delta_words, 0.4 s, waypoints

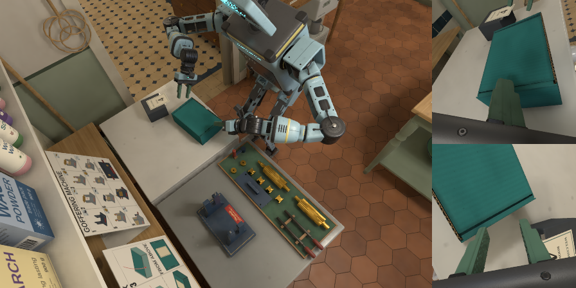R -271 992 909, -27 81 -52, -74 -53 -42, 42. L -89 980 707, -82 39 41, 57 62 54, 0. Base. Camera 1108, -8 85 52, 100 9 0

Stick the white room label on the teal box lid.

R left 59 up 2 away 36 tipaway 4 cw 9 tipleft 13 L left 10 up 4 near 2 tipaway 11 ccw 2 tipright 13 B500500500
